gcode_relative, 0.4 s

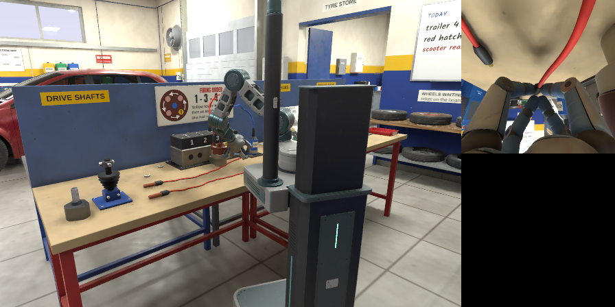R 583 41 73, 39 -62 -68, 85 -3 52, 11, tips 0 -21 155, 19 0 156, 0 9 152, -9 0 152. Base. Camera -920 536 500, 93 -25 -26, -27 -96 -1

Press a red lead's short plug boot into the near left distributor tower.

G91 G1 X-11.4 Y-6.2 Z20.9 A0.7 B0.2 C0.0 S0.0
